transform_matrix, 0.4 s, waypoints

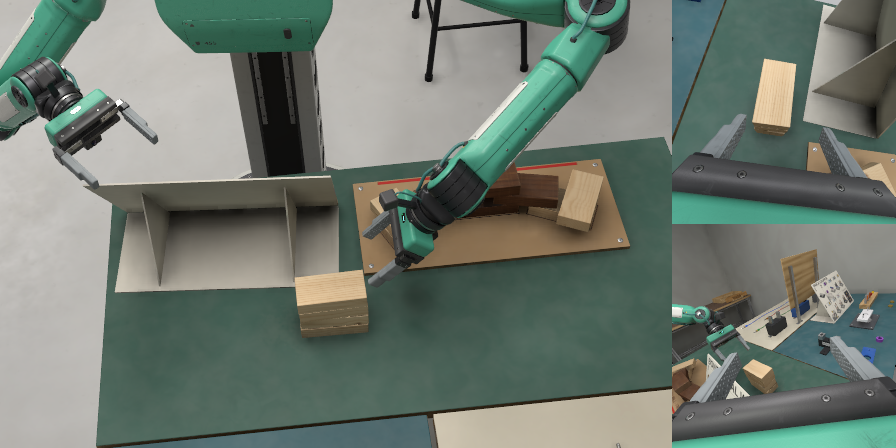R 507 -163 370, 66 73 -15, 74 -67 -4, 110. L 552 231 163, 7 -64 -76, -99 -11 0, 90. Base. Camera 1536 265 1516, -61 -6 -79, -3 100 -5
right matrix: 0.124 0.738 0.663 0.507 0.085 -0.673 0.734 -0.163 0.989 -0.035 -0.146 0.370; gripper: 0.110
left matrix: 0.082 -0.994 0.069 0.552 -0.758 -0.107 -0.643 0.231 0.647 0.000 -0.763 0.163; gripper: 0.090
base: 0.000 0.000 0.000

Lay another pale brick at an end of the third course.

right matrix: 0.123 0.739 0.663 0.507 0.084 -0.673 0.735 -0.163 0.989 -0.035 -0.145 0.370
left matrix: 0.070 -0.993 0.090 0.575 -0.669 -0.114 -0.734 0.197 0.740 -0.009 -0.673 0.148
